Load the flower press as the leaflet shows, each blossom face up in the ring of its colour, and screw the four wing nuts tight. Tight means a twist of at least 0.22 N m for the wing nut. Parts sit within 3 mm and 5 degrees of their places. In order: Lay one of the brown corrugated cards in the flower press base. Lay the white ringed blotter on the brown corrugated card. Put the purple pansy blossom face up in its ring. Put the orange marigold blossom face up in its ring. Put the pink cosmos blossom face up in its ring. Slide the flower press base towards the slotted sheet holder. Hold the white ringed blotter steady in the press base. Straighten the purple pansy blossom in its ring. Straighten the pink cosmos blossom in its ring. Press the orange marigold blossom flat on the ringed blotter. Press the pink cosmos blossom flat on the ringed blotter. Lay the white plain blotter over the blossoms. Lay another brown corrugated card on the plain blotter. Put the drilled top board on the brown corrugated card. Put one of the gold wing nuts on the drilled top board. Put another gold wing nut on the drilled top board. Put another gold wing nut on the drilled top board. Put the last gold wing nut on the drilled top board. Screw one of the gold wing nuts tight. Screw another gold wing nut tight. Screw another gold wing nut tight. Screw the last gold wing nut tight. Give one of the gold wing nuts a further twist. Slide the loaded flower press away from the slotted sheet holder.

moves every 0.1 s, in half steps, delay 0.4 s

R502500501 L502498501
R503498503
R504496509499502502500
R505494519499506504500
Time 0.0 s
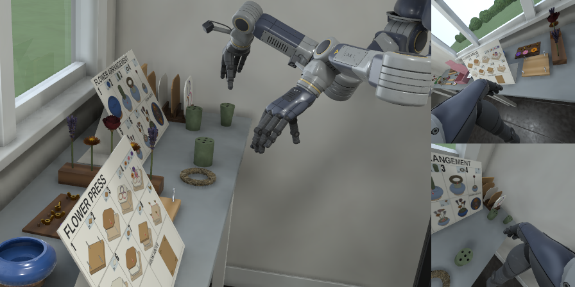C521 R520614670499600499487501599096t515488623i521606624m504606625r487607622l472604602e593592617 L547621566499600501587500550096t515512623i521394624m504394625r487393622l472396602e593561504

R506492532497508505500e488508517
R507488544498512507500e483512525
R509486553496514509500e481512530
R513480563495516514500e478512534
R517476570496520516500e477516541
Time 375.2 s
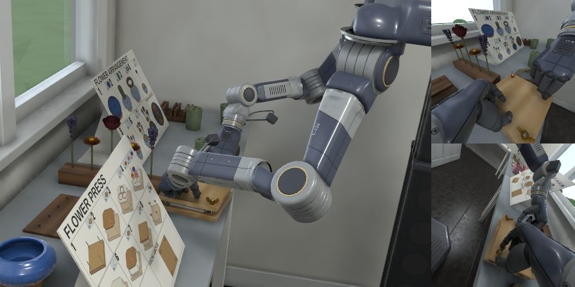C521 R522667608500600500460500408008t514530624i515563625m506544574r490540566l478539560e589617682 L500668585541581542570502428013t519471623i517430625m506456573r490459564l479461559e551616492

R500500500500538500500t503516496i502486496
R500500500500538500500t503511497i501490497m500500497r500500497l501500497
R500500500502538499500t504506499i500496499m500500497r500500497l500500498
R500500500502538499500i500498499m500500497l500500498
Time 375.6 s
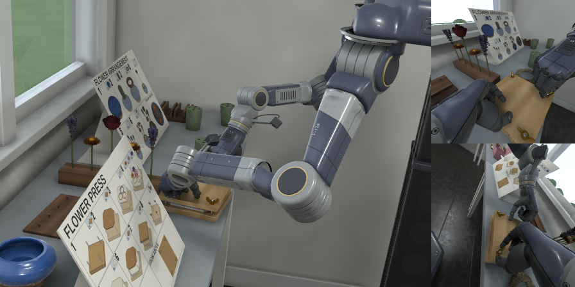C521 R522667608500600500436500423008t514530624i516563625m506544574r490540566l479539559e596622680 L500668585541581542570502428013t519471623i517430625m506456573r490459564l479461559e551616492

R500500500500538500500t505504500i500499500m500500497r500501497l500500498
R500500500500538500500t504503500m500500497r500501499l500501499
R500500500500538500500t505501500i499501500m500500499
R500500500502538499500t505501500m500500501r500501502l500500501
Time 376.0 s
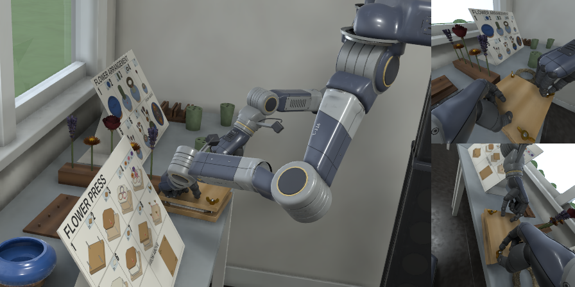C521 R522667608500600500417500444002t511534624i517558624m506544570r490540562l479540556e602628673 L500668585541581542570502428013t519471623i517430625m506456573r490459564l479461559e551616492

R500500500502536499500t506500500i499502500m500500503r500500502l500499502
R501500502500530500500r500500502
R501500502501522502500m500500503r500500502l501500502e507508478
hold
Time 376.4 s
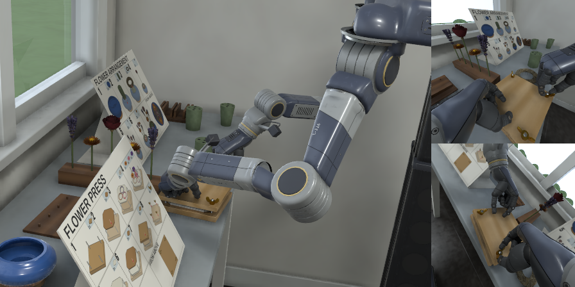C521 R522667608500600499405500470004t509532624i517559625m506544567r490541560l478540554e608633663 L500668585541581542570502428013t519471623i517430625m506456573r490459564l479461559e551616492

R501500502500504500500r500500502
Rm500500501l500500501
hold
R501500502502502499500i499502501m500500501
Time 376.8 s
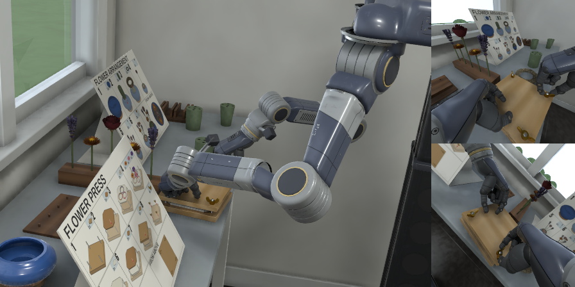C521 R522667608500600500400500491005t509532624i517560625m506544570r490541562l478539556e610636655 L500668585541581542570502428013t519471623i517430625m506456573r490459564l479461559e551616492

R501500502500510500500
R501500502500520500500t507499500l500500501
R500500500500530500500
R501500502498536501500
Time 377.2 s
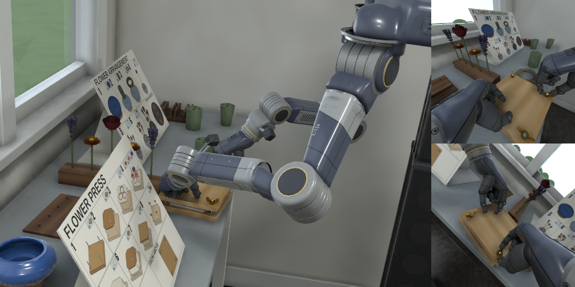C521 R522667608500600499400500493005t509532624i517560625m506544572r490541564l479540558e610636655 L500668585541581542569502428013t519471623i517430625m506456573r490459564l479461559e551617492

R501500502498540501500t507500501e493502479
R501500502498542501500
R502500504496540502500
R502500504496540500500
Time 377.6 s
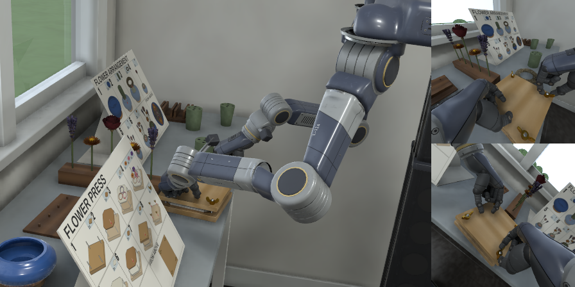C521 R522667608500600499400500506005t508532623i517560625m506544572r490541564l479540558e612637649 L500668585541581542569502428013t519471623i517430625m506456573r490459564l479461559e551617492

R504500503496540500500
R504500503494540501500
R504502503494540501500
R504502503495540498500
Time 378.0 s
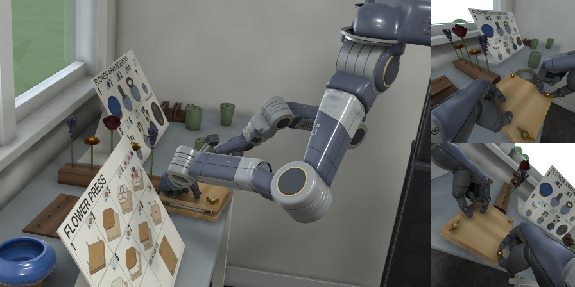C521 R522667608498600497406499534005t507532624i517560625m506544572r490541564l478540559e609638647 L500668585541581542569502428013t519471623i517430625m506456573r490459564l479461559e551616492

R504502503495542498500
R504502503493542499500
R505502504495540498500
R505502502496540497500
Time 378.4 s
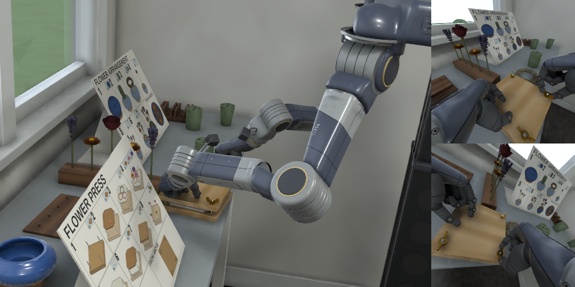C521 R522667608496600494420500559005t507532623i517560625m506544572r490541564l479540559e601637648 L500668585541581542569502428013t519471623i517430625m506456573r490459564l479461559e551616492

R505502502496542497500
R505502502496540497500
R505500502498532496500
R505500502499524498500
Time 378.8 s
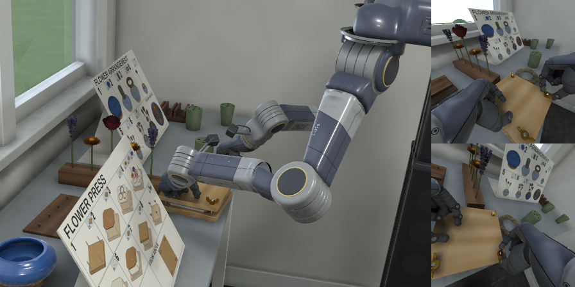C521 R522667609493599491440503580004t505532623i518560625m506544572r490541564l479540559e593635647 L500668585541581542569502428013t519471623i517430625m506456573r490459564l479461559e551616492

hold
R504500500499506498500
hold
hold
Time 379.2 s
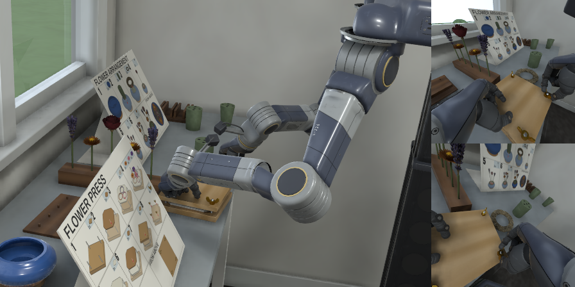C521 R522667609492599491463506593003t504533623i518559625m506544572r490541564l479540559e587633644 L500668585541581542569502428013t519471623i517430625m506456573r490459564l479461559e551616492

R504500503499508498500
R504500503497516499500
R504500500497526499500
R504498500497532499500e494502471
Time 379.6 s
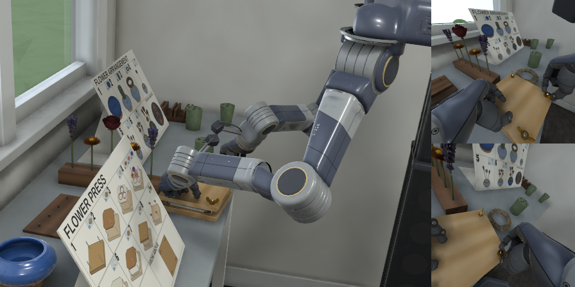C521 R522667609491599491468506595003t504533623i518559625m506544572r490541564l479540559e586633644 L500668585541581542569502428013t519471623i517430625m506456573r490459564l479461559e551616492

R502498499496530500500e513510448
R504498500497526499500e529512438
R505500502497524499500e527508439
R505500502499522498500e518502448
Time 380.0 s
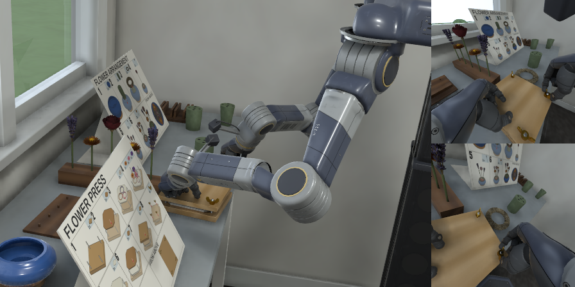C521 R522667609490599491478507597004t504533623i518560625m506544572r490541564l479540559e584633642 L500668585541581542569502428013t519471623i517430625m506456573r490459564l479461559e552616492

R507500501499520498500e512500458
R506500499499514498500
hold
hold
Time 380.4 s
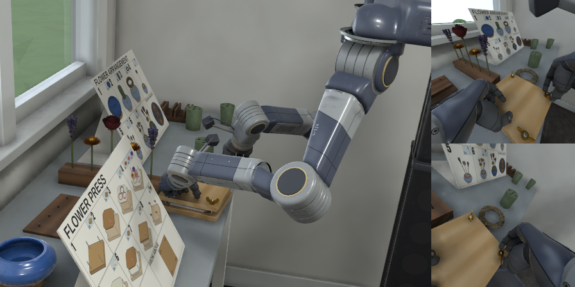C521 R522667609488599491497509600004t502533623i518560625m506544572r490541564l479540559e589635631 L500668585541581542569502428013t519471623i517431625m506456573r490459564l479461559e551616492

R507500501499496498500t512498501i498503500m500500501r500500501
R507500501499490498500t511495501i498507500
R504500500499482498500t510490501i497511500m500500501r500499501l500499501
R503498501497472499500t510489502i498513501m500500501r500499501
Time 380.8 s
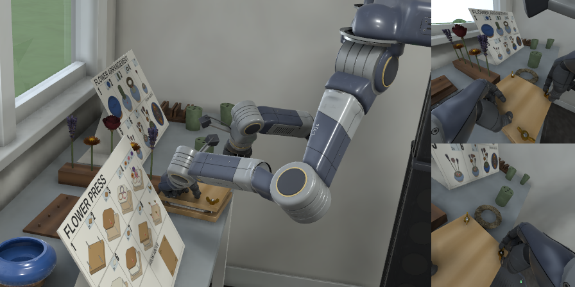C521 R522667609488599492505509599004t502533623i518560625m506544572r490541564l479540559e590635626 L500668585541581542569502428013t519471623i517431625m506456573r490459564l479461559e551617492

R503498501497466499500t511488502i497513501
R502500504500466500500t511491502i497513501
R499500503500464500500t504497501i498505500
R498500501500462500500t500501500i500499500
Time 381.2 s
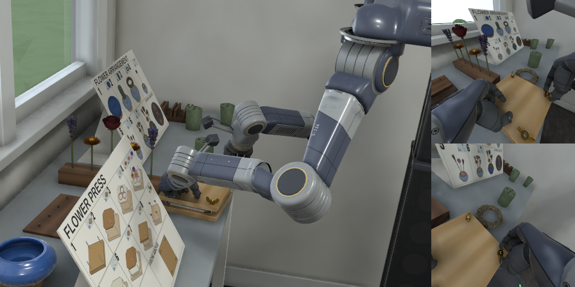C521 R522667609489599491497509600007t505531622i518562624m506544573r490541565l478539559e592635627 L500668585541581542569502428013t519471623i517430625m506456573r490459564l479461559e551617492

R500498500500462500500
R500498500500464500500t498502500
R500494500500464500500t499501500
R498486501500464500500
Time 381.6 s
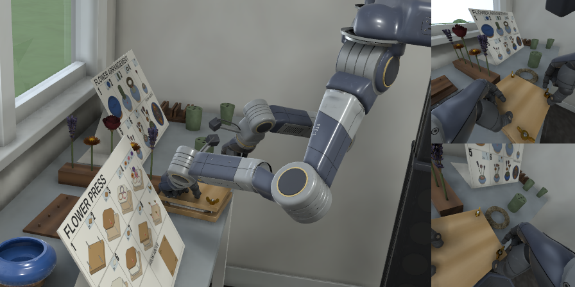C521 R523667609492599488472510595027t517518625i515576626m506544574r490540566l478539560e597637630 L500668585541581542569502428013t519471623i517430625m506456573r490459564l479461559e551617492

R493472499498466501500
R483462498498470501500 L508522498
R469460496499476498500 L508516498
R459464494497480495500 L508506498
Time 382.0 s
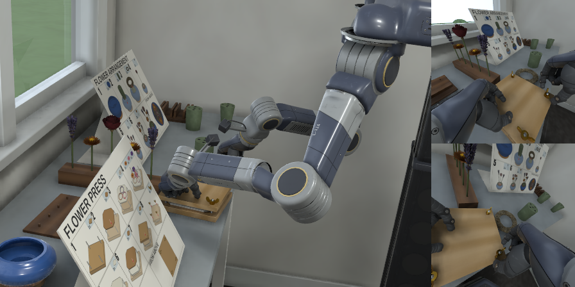C521 R523666609496599486447510584024t515520625i515574626m506544574r490540566l478539560e602638633 L500668585541581542569502428013t519471623i517430625m506456573r490459564l479461559e551617492

R459478494491480491500 L507494496
R467492492486476490500 L505482497t497505500i499499500
R477502494483472493500 L504466500498504501500t498503500e486480490
R484508495479472499500 L505458502500510504500t499502500i499498500m500500501r500500502l500500501e481476490
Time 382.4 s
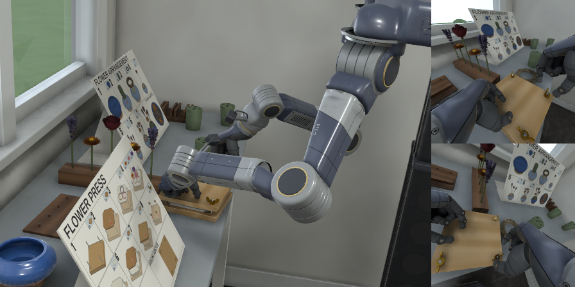C521 R519659608500599485429510570023t515520625i515574626m506544574r490540566l478539560e601638633 L500668585541581542569502428014t519472624i517430625m506456573r490459564l479461559e551616492

R488512499477474508500 L506466503500518509500
R490516503477474512500 L506478503501526511500r500501501
R494518505477476516500 L509486500502532512500
R494516505477480521500 L511490499501534515500
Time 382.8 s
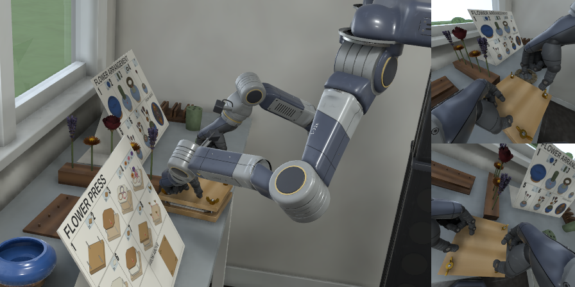C521 R511657606510597477419521554023t515521625i515574626m506544574r490540566l478539560e593636632 L500665585542582539568500427021t516478624i516428625m506456573r490459564l479461559e550614490

R497514506479482524500 L512492498501534515500
R500514504479482524500 L514494497500534513500
R501514506482482525500 L514496497500534513500
R501514506485484523500 L514498497501536515500e476488510
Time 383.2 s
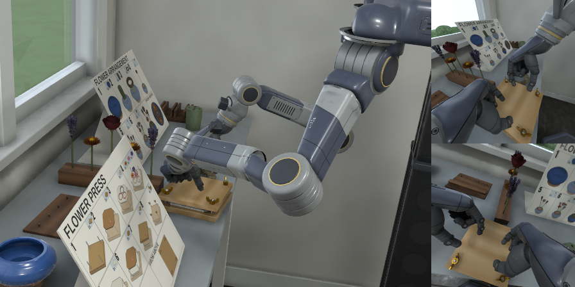C521 R508660606509592463408522533023t515521625i515574626m506544574r490540566l478539560e599637634 L501659584542585532554506416023t515479625i515426625m506456574r490460566l479461560e547611490

R501510506489490517500 L512498498501536515500e477488508
R502506504491494514500 L514498497501534515500e479490511
L514498497502534512500e481492512
L514500497500534513500e481490512
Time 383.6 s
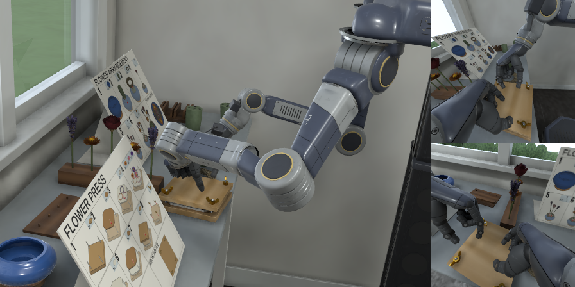C521 R507662606499587450402509517023t515521625i515574626m506544574r490540566l478539560e608638636 L504658583539589522530511405023t515479625i515426625m506456574r490460566l479461560e543610492

L516502496501534515500e480490510
L516502496501534515500
L514500497501534515500
L514500497501534515500
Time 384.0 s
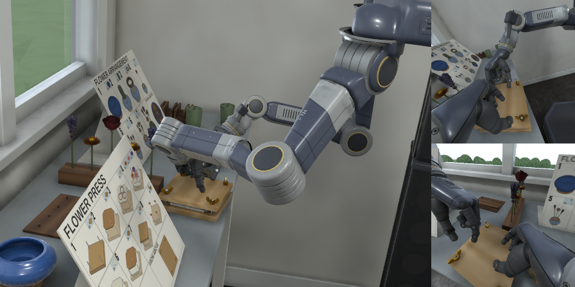C521 R507664607494583445401500511023t515521625i515574626m506544574r490540566l478539560e613639636 L506658582534593514502514401023t515479625i515426625m506456574r490460566l479461560e539608494

L516502496500534513500
L516504496500534513500
L514504497501534515500
L514504497501536515500e482486509
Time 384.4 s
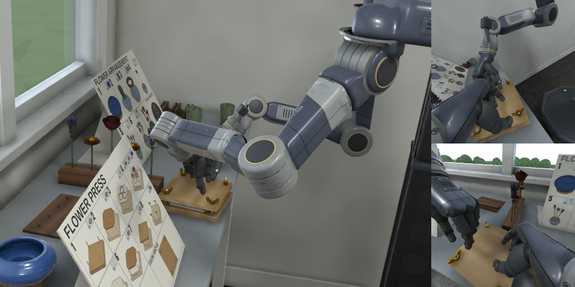C521 R507664607494583445401500511023t515521625i515574626m506544574r490540566l478539560e613639636 L509659581525597507475513404023t515479625i515426625m506456574r490460566l479461560e535606495

L514506497500536513500e482486509
L514506497500534513500e485490510
L514506497502532512500e489492510
L512506496502530512500e489492510
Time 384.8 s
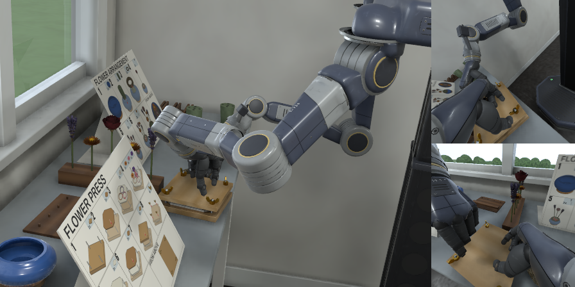C521 R507664607494583445401500511023t515521625i515574626m506544574r490540566l478539560e613639636 L511660580516599502450510414023t515479625i515426625m506456574r490460566l479461560e532605498

L508506498501522511500
L506504499499514507500
hold
L502500499500502500500
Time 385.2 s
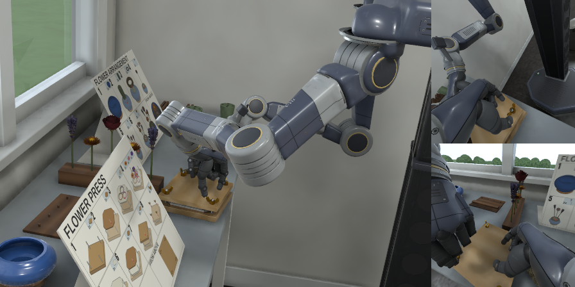C521 R507664607494583445401500511023t515521625i515574626m506544574r490540566l478539560e613639636 L513661579506600500429504430023t515479625i515426625m506456574r490460566l479461560e529602499

hold
L503498501
hold
hold
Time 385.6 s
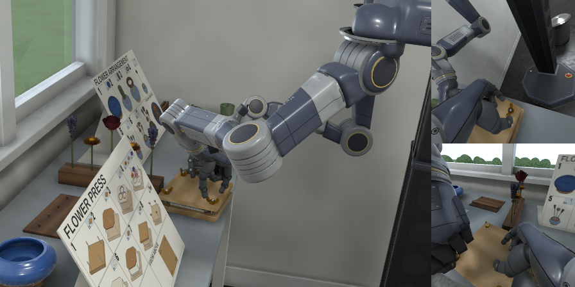C521 R507664607494583445401500511023t515521625i515574626m506544574r490540566l478539560e613639636 L514662579500600500421500439023t515479625i515426625m506456574r490460566l479461560e528601500

hold
hold
hold
R503498501
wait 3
R503506501 L503502501
R504514498 L503504501
R504520498 L503506501
R504520498500502500500 L504506498
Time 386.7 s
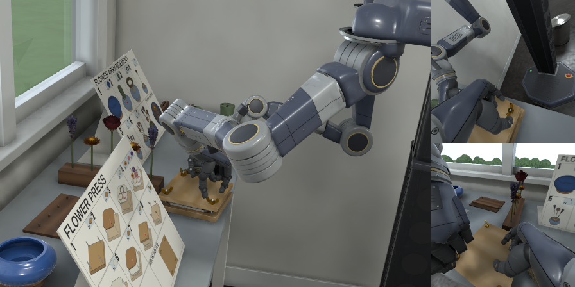C521 R507664607494583445401500511023t515521625i515574626m506544574r490540566l478539560e613639636 L514662579500600500421500439023t515479625i515426625m506456574r490460566l479461560e528601500

R504518498 L504508498
R504516498500500500500 L503508501
R504522498 L503506501
R504526498t498500500 L500504500
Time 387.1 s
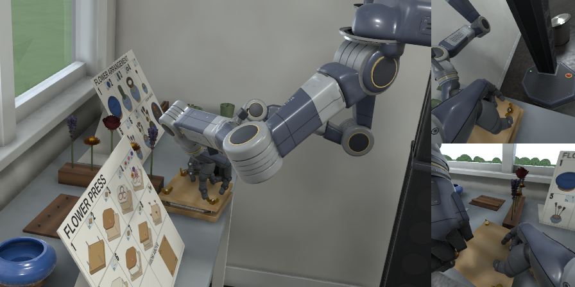C521 R507667606494583445401500511023t515521625i515574626m506544574r490540566l478539560e614639636 L514663579500600500421500439023t515479625i515426625m506456574r490460566l479461560e528602501

R505528497t497500500i499500500 L499502498
R505530497t496501500
Rt495501500i498501500
R507530496t494502499
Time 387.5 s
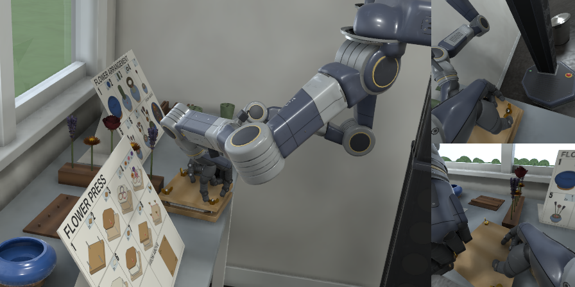C521 R507668607492582444401499512023t518520625i516573625m506544574r490540566l478539560e614638636 L515665579500600500421500439023t515479625i515426625m506456574r490460566l479461560e529603501

Ri497502500
Rt493503499
Rt494502500i498501500
Rt497508499i500494499m500500499r500501499l501501499
Rt498515498i501487498m500500497r500500497l501500497 L498500501
Rt499520496i502482496l501500497 L496500502
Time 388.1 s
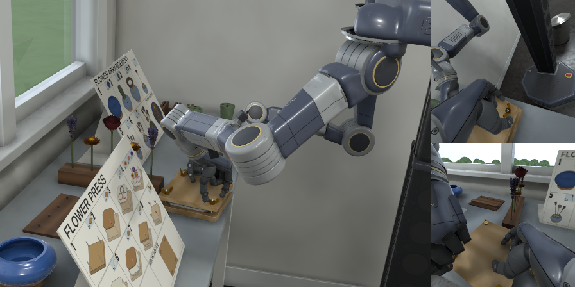C521 R506668607492582444401499512024t518518624i516571625m506544574r490540566l478539560e614639636 L515665579500600500421500439023t515479625i515426625m506456574r490460566l479461560e529603501

Rt498518496m500500497r500500497l501500497
Rt498506499i500491498m500500497r500500497l501500497
Rt497496502i498502501m500500497
Rt497491503i498508503m500500497r499500497l500500498
Rt497488503i498510503m500500497l500501498 Lt500494500i500508500
